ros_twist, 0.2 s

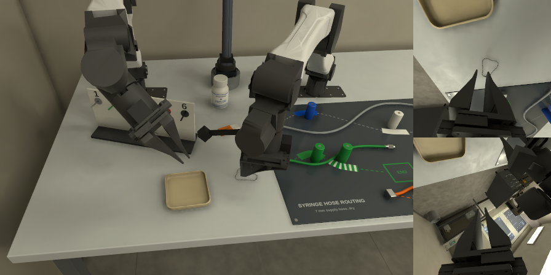R 521 -124 171, 47 65 -59, -49 75 44, 12. L 442 12 41, 0 6 -100, -96 27 2, 20. Camera 902 -90 566, -74 2 -67, 2 100 1

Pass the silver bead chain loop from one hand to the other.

right_twist: {linear: {x: 0.000, y: 0.000, z: 0.000}, angular: {x: -0.01, y: -0.01, z: 0.01}}
right_gripper: {position: 0.012}
left_twist: {linear: {x: 0.006, y: -0.004, z: 0.001}, angular: {x: -0.02, y: -0.02, z: 0.03}}
left_gripper: {position: 0.020}
